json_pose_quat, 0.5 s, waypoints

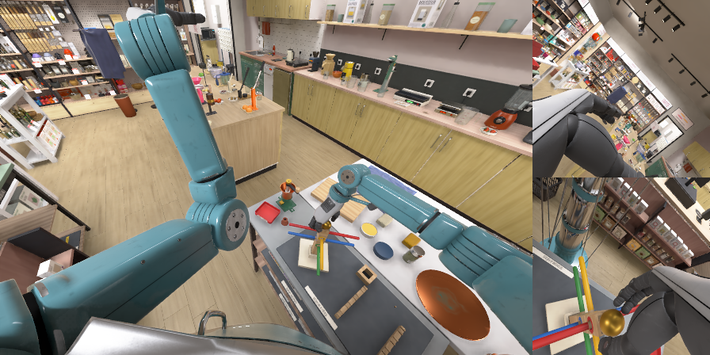R 465 -159 289, 21 -24 -95, -48 82 -31, 45, tips 15 17 124, 23 77 126, 6 76 125. L 569 267 835, 99 -15 5, -15 -99 0, 96, tips 15 12 123, 21 -106 124, 4 -106 125. Base. Camera 92 10 852, 72 9 -69, 13 -99 0
{"right": {"position": [0.465, -0.159, 0.289], "rotation": [0.068, -0.264, 0.951, -0.144], "gripper": 0.045, "thumb": [0.015, 0.017, 0.124], "index": [0.023, 0.077, 0.126], "middle": [0.006, 0.076, 0.125]}, "left": {"position": [0.569, 0.267, 0.835], "rotation": [0.053, 0.687, -0.051, 0.723], "gripper": 0.096, "thumb": [0.015, 0.012, 0.123], "index": [0.021, -0.106, 0.124], "middle": [0.004, -0.106, 0.125]}, "base": [0.000, 0.000, 0.000]}

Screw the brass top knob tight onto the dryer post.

{"right": {"position": [0.463, -0.163, 0.289], "rotation": [0.131, -0.715, 0.681, -0.092], "gripper": 0.038, "thumb": [0.015, 0.022, 0.124], "index": [0.023, 0.071, 0.126], "middle": [0.006, 0.071, 0.125]}}
